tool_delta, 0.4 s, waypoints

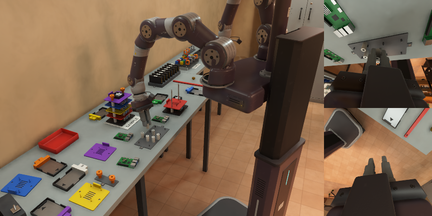R 337 537 1533, 0 100 0, -21 0 98, 21. L -101 694 1146, 19 94 -28, 82 0 57, 14. Base. Camera 1604, -2 47 88, 100 4 0

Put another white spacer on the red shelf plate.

R499500500 L501556422490502470487 B500500500
